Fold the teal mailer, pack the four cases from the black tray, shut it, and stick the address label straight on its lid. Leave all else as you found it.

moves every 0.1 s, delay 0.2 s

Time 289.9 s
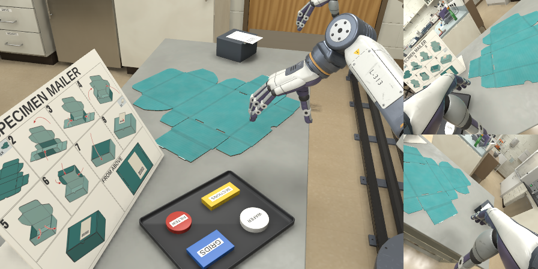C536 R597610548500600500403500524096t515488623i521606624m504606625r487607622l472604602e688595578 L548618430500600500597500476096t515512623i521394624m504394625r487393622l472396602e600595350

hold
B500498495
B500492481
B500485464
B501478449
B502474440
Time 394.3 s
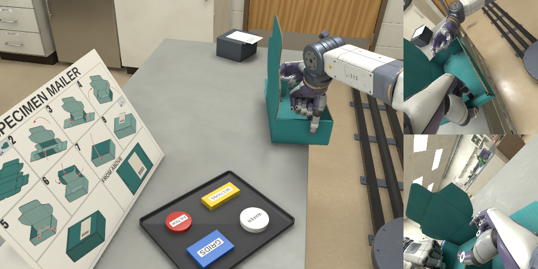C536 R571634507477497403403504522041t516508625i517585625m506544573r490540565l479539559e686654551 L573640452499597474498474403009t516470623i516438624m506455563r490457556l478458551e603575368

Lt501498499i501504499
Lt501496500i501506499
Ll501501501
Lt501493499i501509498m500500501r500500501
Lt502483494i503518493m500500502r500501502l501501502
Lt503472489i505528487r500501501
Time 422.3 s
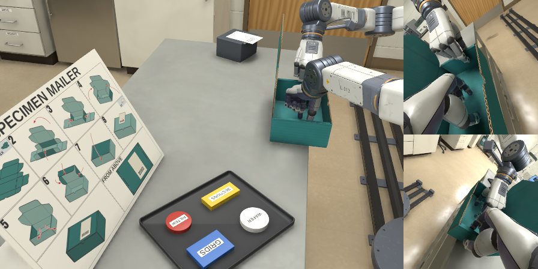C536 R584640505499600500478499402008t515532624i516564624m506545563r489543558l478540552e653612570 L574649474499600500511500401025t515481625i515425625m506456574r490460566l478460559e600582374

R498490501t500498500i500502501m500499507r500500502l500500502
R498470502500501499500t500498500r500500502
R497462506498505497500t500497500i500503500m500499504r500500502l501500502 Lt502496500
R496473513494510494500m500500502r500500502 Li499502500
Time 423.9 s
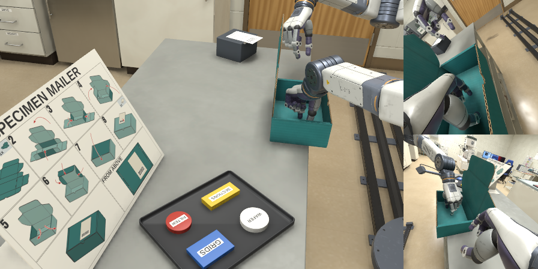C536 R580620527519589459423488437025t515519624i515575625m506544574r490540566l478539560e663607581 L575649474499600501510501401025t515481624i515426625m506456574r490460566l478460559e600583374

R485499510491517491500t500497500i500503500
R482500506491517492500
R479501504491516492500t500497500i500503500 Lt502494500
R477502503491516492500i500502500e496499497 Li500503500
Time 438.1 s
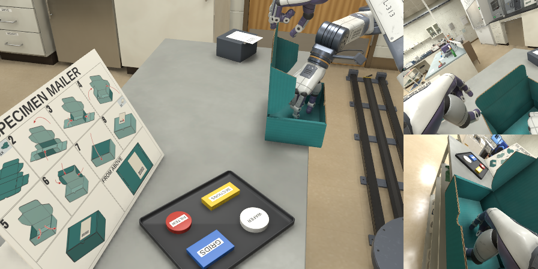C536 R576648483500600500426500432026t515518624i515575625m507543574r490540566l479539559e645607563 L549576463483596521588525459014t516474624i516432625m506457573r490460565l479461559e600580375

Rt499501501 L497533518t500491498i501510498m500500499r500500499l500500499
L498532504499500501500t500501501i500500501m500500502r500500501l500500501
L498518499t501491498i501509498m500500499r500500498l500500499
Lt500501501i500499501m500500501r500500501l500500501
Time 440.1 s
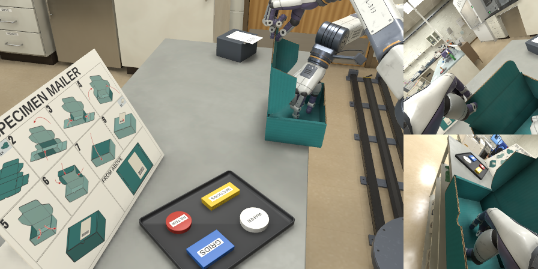C536 R576648483499600499426499432027t515517624i515576626m507543574r490540566l479539559e645607563 L548587471477597512586526455000t516460624i517448625m507457571r490460563l479461557e597582381

Ri500498500 Lm500500497r500500497l500500498
Lm500500497r500500497l500500498
Rt500506499i500501500
Rt499506499 Lm500500497r500499497l500499498
Ri499502500 L497501500
Ri499503501
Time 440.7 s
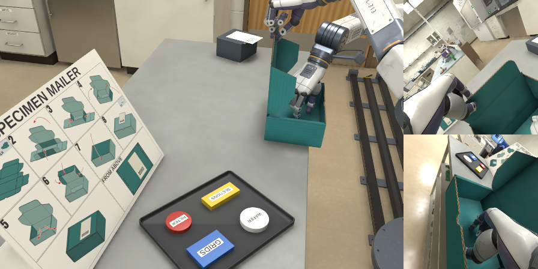C536 R576648483500600500426500432023t515519624i515571625m507543574r490540566l479539559e645607563 L548587471477597512586526455000t516460624i517448625m507456566r490460559l479460554e597582381

Rt499506500i499504501 Lm500499498r499499499l500499498
hold
Ri500505501
Ri500505501 Lr500498499
Ri500506501 L499501500501500501500
L504502498504500507500
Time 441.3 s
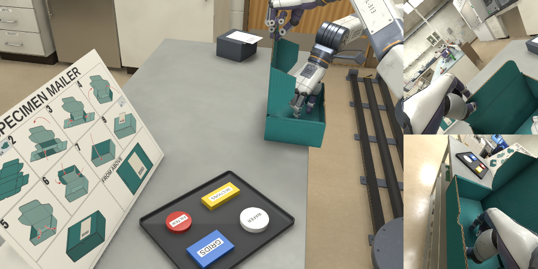C536 R576648483500600500426500432023t515519625i515572625m507543574r490540566l479539559e645607563 L548587471477597512586526455000t516460624i517448625m507455563r490458556l478459551e597582381

Ri499507501 L509503496507500513500
L511504495509500517500
Ri499507500 L511506496510500517500
Ri500507500 L511508496510501517500
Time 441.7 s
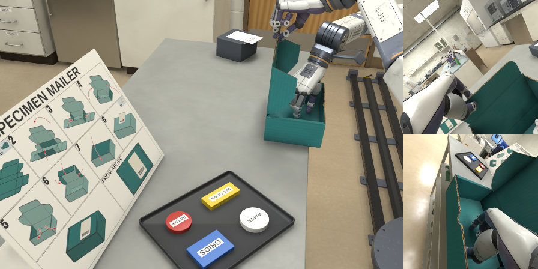C536 R576648483500600500426499432023t515521625i515573626m507543574r490540566l479539559e645607563 L551587470462591519580542458000t516460624i517448625m507455563r490457556l478459551e600587375

Rt500503499 L510510497509501517500
L509511497509500517500
Rt500502500i500502501 L507514498509500517500e513524485
Rt500502500i500501501 L506516498509501516500
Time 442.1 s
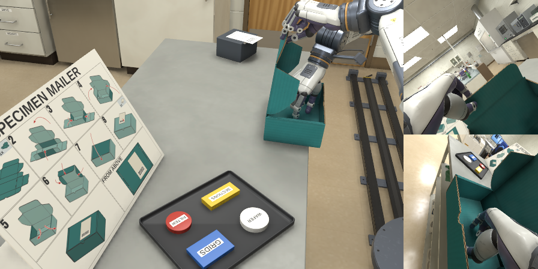C536 R576648483499600500426499432025t515521624i515578625m507543574r490540566l479539559e645607563 L555588469442575530567566465000t516459623i517447625m507455563r490457556l478459551e605596367

L505518498509501516500t503472486i506532482
Rt500501500i500501500 L504519498510500516500
Ri501500500 L502521499510500516500
Ri500499500 L501523499509500517500
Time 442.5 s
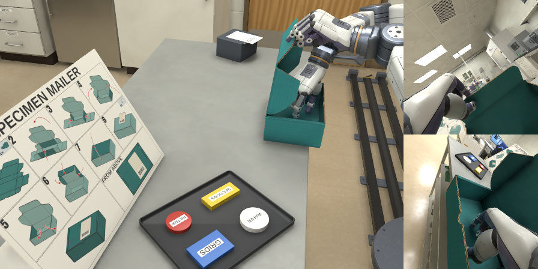C536 R576648483499600499426499432024t514521624i515577626m507543574r490540566l479539559e645607563 L559591468426555539549584475000t515457623i517446626m507455563r490457556l478459551e611606362

Rt501500500 L501524499508500515500t502482492i504525489e517530497
Ri500498500 L500522500505500509500t501495498i501508497e512520498
L499518500t500502500i500499500
Rt501500501i501498500 L498516500t500504500i500498499
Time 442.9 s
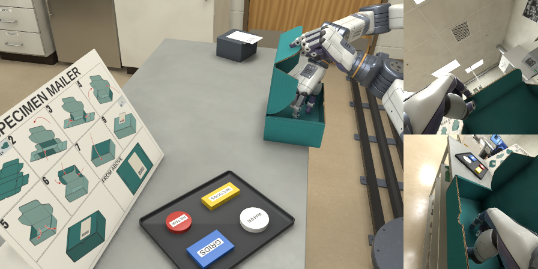C536 R576648483499600499426499432025t514520624i515576626m507543574r490540566l479539559e645607563 L561595468417533544530594484000t515457623i517444626m507455563r490457556l478459551e617617361

L499515499t500502500i500502499
Ri501498500 L498514499t500503501i500502499
Ri500497499 L497515499t500509501i499497499m500500502r500501502l500501501
L496517500t500510501i500496498m500502505r500503503l500501503
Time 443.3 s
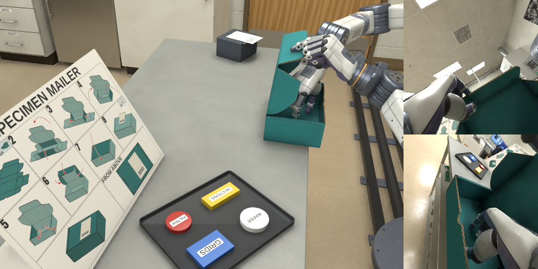C536 R576648483499600500426499432025t515520624i515576626m507543574r490540566l479539559e645607563 L562599468416533544529595485000t515459623i515438627m507455563r490457556l478459551e619619360

L496517500t500509501i500499498m500503507r500503504
Rt501499500i500500501 L496516500t500508501i500499498m500501506r500501506l501501506
L496516500t500509501i500499498m500500506r500500505
Rt501498500i500501500 L495516500m499500507r500501503
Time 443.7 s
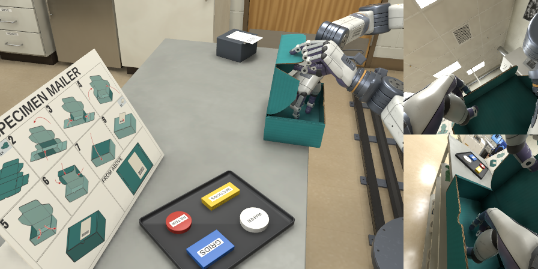C536 R576648483500600500426500432023t515520624i515574625m507543574r490540566l479539559e645607563 L562603467416533544529594485013t515470624i515427626m507458569r490460560l478460555e620621360

Ri500502500 L495517500t500507500i501502498m499499508r500500502l500500502
L494517501m499498508r500500502
Rt501498501i500502500 L493518501t500506500i501505499m500497507
L492518501i501508499l501500501
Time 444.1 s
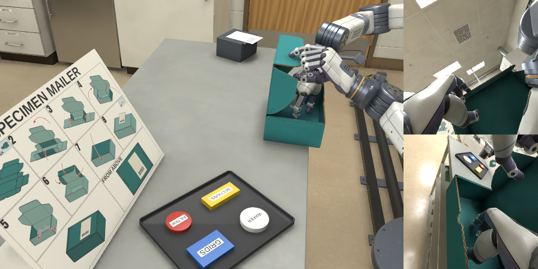C536 R576648483499600500426499432023t515520624i515573625m507543574r490540566l479539559e645607563 L562607467416533544529594485026t515479624i514418624m506457576r490460565l478461559e622623360

Ri499503500 L493512501498500497500t500505500i501507500r500500501
L497489499496500493500i501507500m500500498e491484497
Rt501497501 L500466495494500489500t501505500i501505500m500501495e484467494
Ri500501501 L499456485492500486500i501503500m500501494e485454485
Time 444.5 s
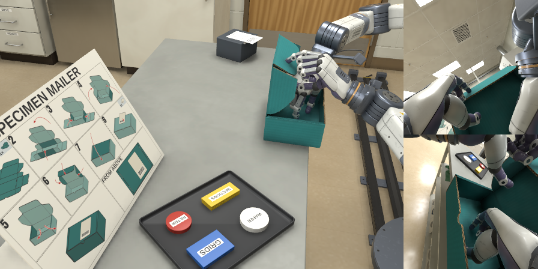C536 R576648483500600500426500432024t515520624i515575625m507543574r490540566l479539559e645607563 L561608467418536544532593483031t515484624i515420624m506455580r490460566l479461559e621622360

L495459473491500484500t500505500i500496501m500501497e493448476
L492467463491499483500i499494501m500501498e504449468
L489477460491499483500t500505500i499492501e512453468
L485495461491498482500e515463473
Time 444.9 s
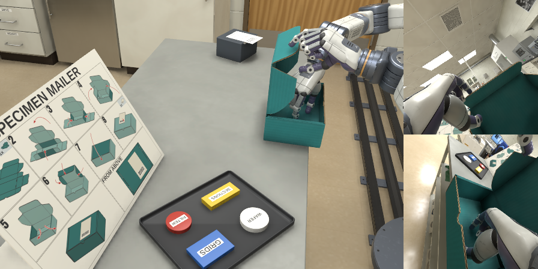C536 R576648483499600500426499432025t515519625i515575626m507543574r490540566l479539559e645607563 L560593457427557538550582473036t515489624i516420625m506456575r490460566l479461560e618603351

L482510464492497482500t500505500i500494500e515474479
Ri501501500 L479519465491496481500
Rt501497500 L478520465491496481500t500505500i500495500
L478520465491496481500t500503500
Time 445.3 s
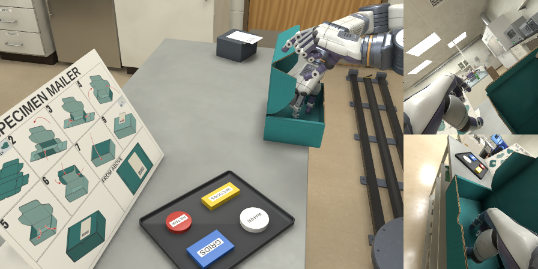C536 R576648483499600500426499432025t515519625i515575626m507543574r490540566l479539559e645607563 L555595441442577527570564467044t515494624i515412625m506457574r490460566l479461560e624591342

L481518469492497483500
L488511481495498489500
L495505493
Rt500497501i500501500
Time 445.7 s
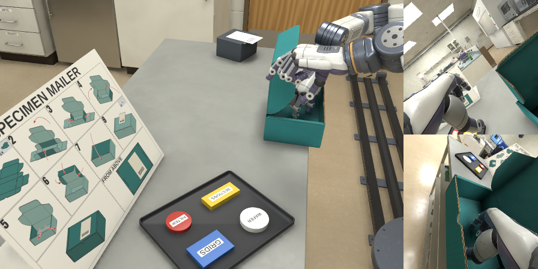C536 R575648483499600500426499432025t516519624i515575625m507543574r490540566l479539559e645607563 L549601429460590517583543465049t515497624i515409626m506457574r490460566l479461560e626588340

hold
Lt500502500i500498500
R501496501e499493502 L498505499499499497500t500503500i500497500
R501475501 L498511496497496492500t500502500i500498500
R500454501t500498500 L499514494496495489500t500504500i500497500
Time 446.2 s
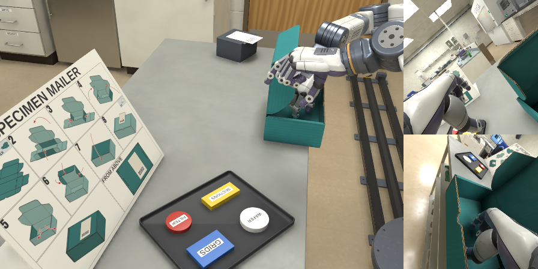C536 R576648483500600500426500432025t515519624i515575625m507543574r490540566l479539559e645606563 L549602429461591516584542465050t515498624i515408626m506457574r490460566l479461560e626588340

R501446500t500501499 L500514493496494488500t500502500i500498500
R504456496500504500500 L500514492496494488500t500505500i500495500
R506474492499511501500t500502500 L499515492496494488500t500502500i500498500
R508489489499516502500 L499516492496494488500t500505500i500495500
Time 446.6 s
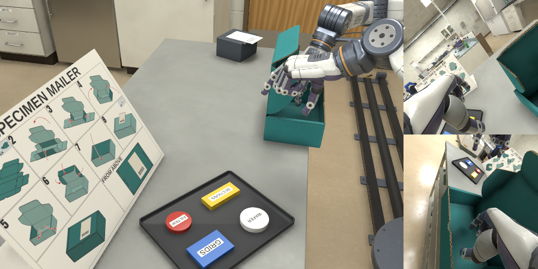C536 R576631483499600500426499433028t515517625i515576625m507543574r490540566l479539559e643597564 L549607426474596510591528470056t515502624i515405626m506457574r490460566l479461560e623588343

R510496487499518502500t499500500 L499516493496494489500
R511499486499519502500 L500511495496496492500
R512500486499519502500e493498491 L500506497498498496500
R511500486499519502500
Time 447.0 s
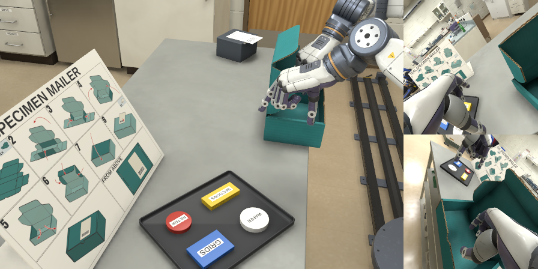C536 R579627479497600499413497451026t515518625i515576625m507543574r490540566l479539559e641596562 L549614423489599503596511476064t515507624i515399625m506457574r490460566l479461560e620588346

R511501487499519502500
R508513489499515502500
R505531494500509501500
R499536498500503500500
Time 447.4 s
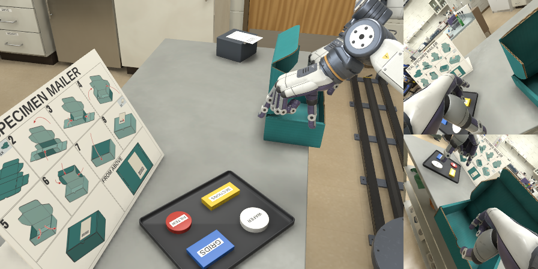C536 R584627473494600498403493475027t515518624i515576625m507543574r490540566l479539559e638597557 L549614422491600502597509477064t515507624i515399625m506457574r490460566l479461560e619588346

R492527502
R486514504
R484505504
R483501504
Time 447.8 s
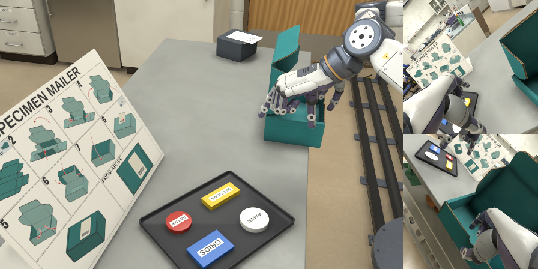C536 R583639473493600498402493480027t515518624i515576625m507543574r490540566l479539559e639604556 L549614422491600502597509477064t515507624i515399625m506457574r490460566l479461560e619588346

R482500505e498495499
R482500505
R483499504
R492489502
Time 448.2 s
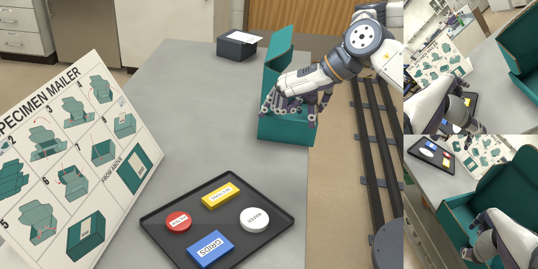C536 R575639474493600498402493480027t515517624i515576625m507543574r490540566l479539559e638602555 L549614422491600502597509477064t515507624i515399625m506457574r490460566l479461560e620588346

R505471499i500501500
R513460501500499500500
R513458508500497500500t501499500
R511469523500493501500t501498500i500502500e513482526
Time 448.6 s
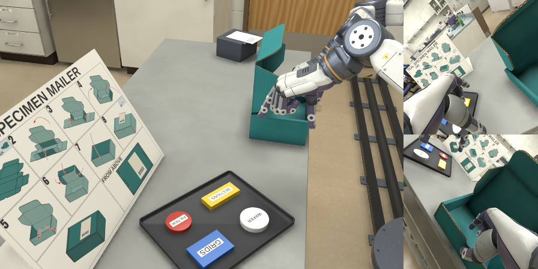C536 R574632475493600498402493480027t515517624i515576625m507543574r490540566l479539559e637598556 L549614422491600502597509477064t515507624i515399625m506457574r490460566l479461560e620588346

R511483540500488501500t500499500i500501500
R512494552500485501500t500497500i500503500
R513497556499484500500t500499500i500501500
R510499556499488501500t500497500i500503500
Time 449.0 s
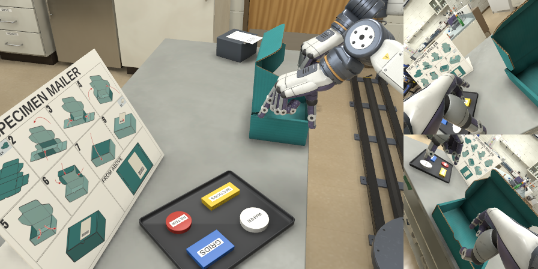C536 R579621486492600498406492468029t515516624i515578625m507543574r490540566l479539559e646593570 L549614422491600502597509477064t515507624i515399625m506457574r490460566l479461560e620588346

R506499555499494502500t500499500i500501500
R503500555499498502500t500496500i500503500
R502501556499500502500t500499500i500501500
R501501558499500502500t500496500i500504500e538497522
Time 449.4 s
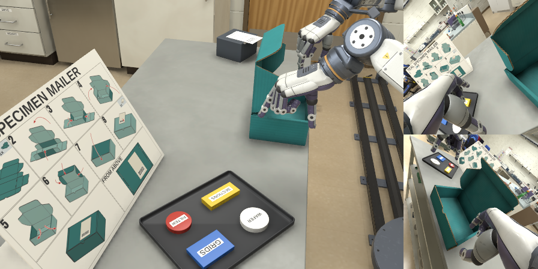C536 R582621509490599495411489455033t515514624i515580625m507543574r490540566l479539559e663595584 L549614422491600502597509477064t515507624i515399625m506457574r490460566l479461560e620588346

R501501557499500502500t500499500i500501500
R501500557499500503500t500496500i500504500
R501500556499500503500t500499500i500501500
R501501557498500502500t500496500i500504500
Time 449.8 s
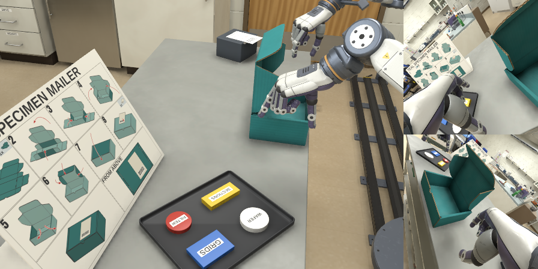C536 R582621532487599493412485455037t515511624i515583625m507543574r490540566l479539559e677594592 L549614422491600502597509477064t515507624i515399625m506457574r490460566l479461560e620588346

R501500557498500502500t500499500i500501500
R501501557499500502500t500496500i500504500
R501500555499500503500
R501501542
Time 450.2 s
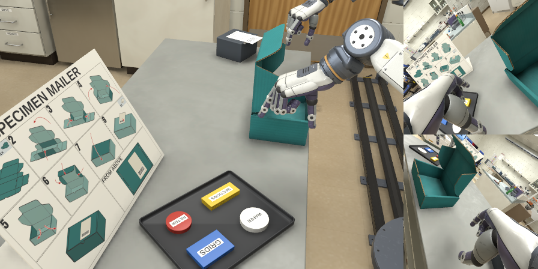C536 R582621555484598491412481456041t515508624i515586625m507543574r490540566l479539559e687594596 L549614422491600502597509477064t515507624i515399625m506457574r490460566l479461560e620588346

R501500522
hold
hold
hold
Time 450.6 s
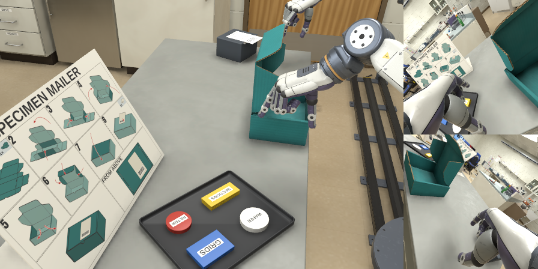C536 R582621569481598490413479456045t515506624i515588625m507543574r490540566l479539559e690594596 L549614422491600502597509477064t515507624i515399625m506457574r490460566l479461560e620588346

hold
hold
L501499500
R501500499
hold
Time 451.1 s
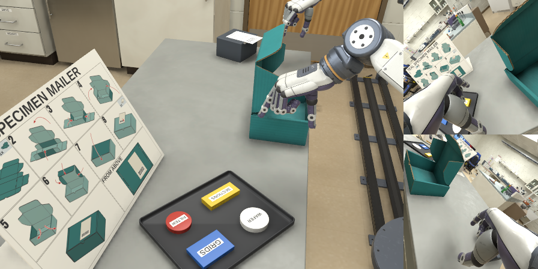C536 R582621568481598490413479456045t515506624i515588625m507543574r490540566l479539559e690594596 L550614422491600502597509477064t515507624i515399625m506457574r490460566l479461560e620588346

hold
hold
R500499500e501495501 L500499499
R500494500e501490501 L500494499e500493500
R500486500e501485500 L500487500e500485500
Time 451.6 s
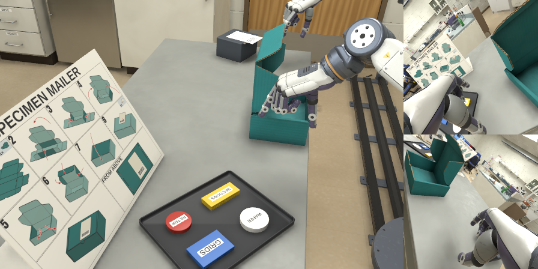C536 R582621568481598490413479456045t515506624i515588625m507543574r490540566l479539559e690594596 L550614422491600502597509477064t515507624i515399625m506457574r490460566l479461560e620588346

R500482500e500482500 L500482500e500480500
R500484500e500483500 L500483500e500482500
R500490500e500490500 L500490500e500490500
hold
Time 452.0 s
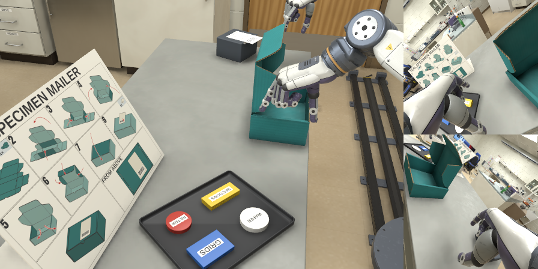C536 R582615568481598490413479456045t515506624i515588625m507543574r490540566l479539559e690587597 L550609422491600502597509477064t515507624i515399625m506457574r490460566l479461560e620581345

hold
hold
hold
B500502500
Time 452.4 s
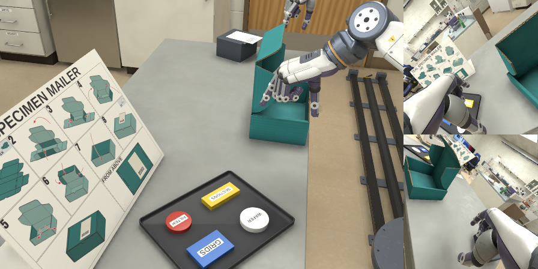C536 R582614568482598490413479456045t515506624i515588625m507543574r490540566l479539559e691586597 L550607422491600502597509477064t515507624i515399625m506457574r490460566l479461560e620581346

B499512500
B498527500
B498541499
B498549499
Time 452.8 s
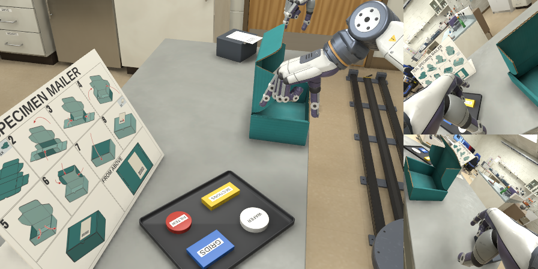C536 R581614564481598490413479456045t515506624i515588625m507543574r490540566l479539559e689586591 L549607418491600501597509477064t515507624i515399625m506457574r490460566l479461560e619581340

B498549499
B498544500
B499530500
B499514500
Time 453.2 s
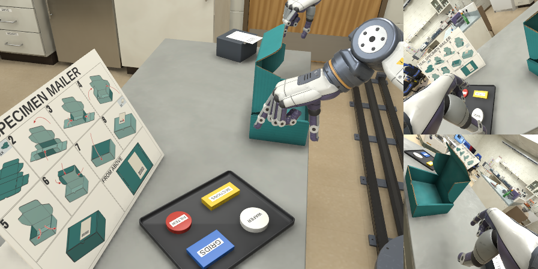C536 R576613542482598491413479456045t515506624i515588625m507543574r490540566l479539559e685586571 L543607396491600502597509477064t515507624i515399625m506457574r490460566l479461560e613581320

hold
hold
hold
hold
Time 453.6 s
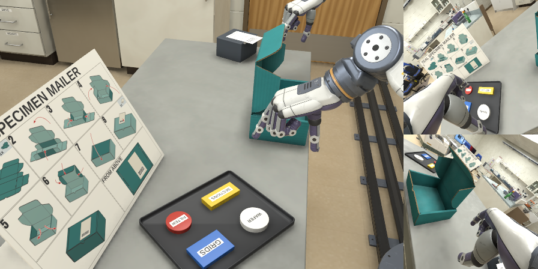C536 R576614540481598490413479456045t515506624i515588625m507543574r490540566l479539559e684586567 L543607394491600502597509477064t515507624i515399625m506457574r490460566l479461560e613581317

hold
hold
hold
hold
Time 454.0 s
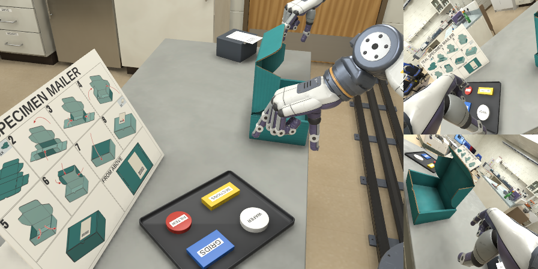C536 R576614539481598490413479456045t515506624i515588625m507543574r490540566l479539559e684586568 L543607393491600502597509477064t515507624i515399625m506457574r490460566l479461560e613581317

hold
hold
Li501500500m500500502
Lt500502500i503498500m499497518r500501508l500501502
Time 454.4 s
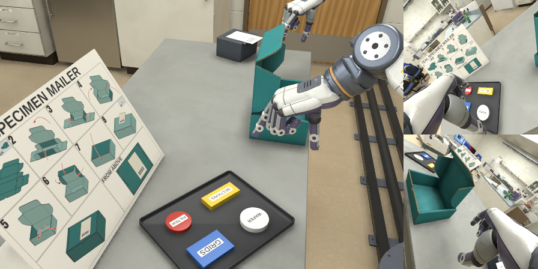C536 R576614539481598490413479456045t515506624i515588625m507543574r490540566l479539559e684586567 L543607393491600502597509477064t515507624i515399625m506457574r490460566l479461560e613581317

Lt500503499i505496499m498478541r499493535l501503519
Lt500504499i505496499m498455545r495462553l498484543
Lt500503499m499446532r498439545l493449544
Lm500459512r499446521l490436523
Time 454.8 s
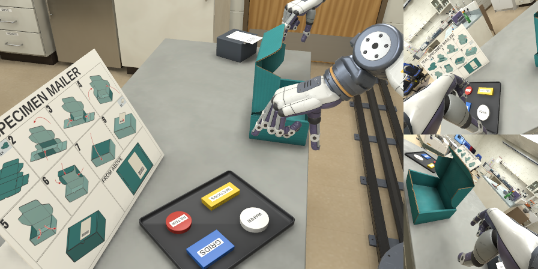C536 R576614539481598490413479456045t515506624i515588625m507543574r490540566l479539559e684586567 L543607393491600502597509477078t515510624i519396624m504438614r489453602l480463581e613581317

Lm500478501r500467502l495456502
Lm500490499r500486498l499478493
Ll501491496
hold
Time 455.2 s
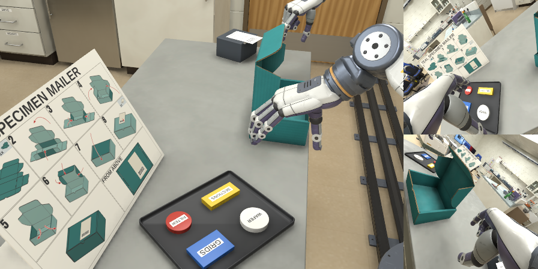C536 R576614539481598490413479456045t515506624i515588625m507543574r490540566l479539559e684586567 L543607393491600502597509477096t515512623i521395624m504396626r487396622l472401605e613581317

hold
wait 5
L489507492500493499500
L477514485500485498500m500501500r500501500l500499499
L471519481501482498500
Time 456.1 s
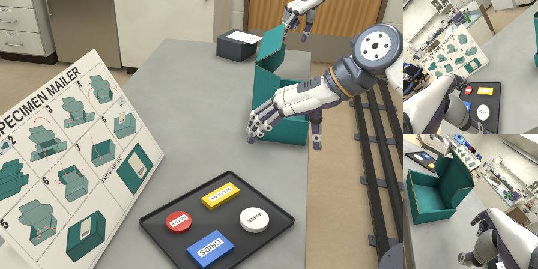C536 R576614539481598490413479456045t515506624i515588625m507543574r490540566l479539559e684586567 L542607393491600502597509477096t515512623i521395624m504394626r487393622l472397603e612581317

L470519480500481498500t500499500i500501500
L471519480500481499500
L471518480500481499500m500501500l499497499
L471518481500482499500
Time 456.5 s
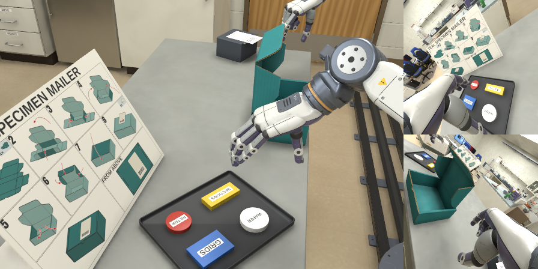C536 R575614539481598490413479456045t515506624i515588625m507543574r490540566l479539559e684586567 L531614385494600501600506503096t515511623i521395624m504394626r487395622l473399604e609584321

L471518481500482498500i500500501m500501500r500501500l499498499
L471519480500481498500
L472519480500481498500t500499501i500501501m500501500
L474521481500481499500e489504518
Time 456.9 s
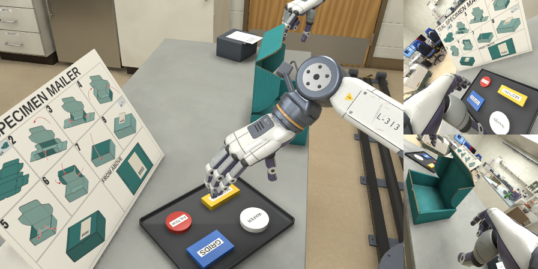C536 R576614539481598490413479456045t515506624i515588625m507543574r490540566l479539559e684586567 L520622377497600500596503528096t515511623i521395624m504395626r487395622l472397603e604586327

L478523482500482499500m500501500r500501500l500501500e489503518
L484527483500482499500
L490529485500483499500
L495521490500488499500
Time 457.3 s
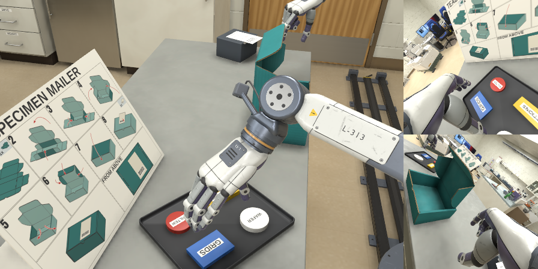C536 R576614539481598490413479456045t515506624i515588625m507543574r490540566l479539559e684586567 L510631369499600500585501552096t515510624i521397625m504396625r487396622l472398603e600588334

hold
hold
hold
hold
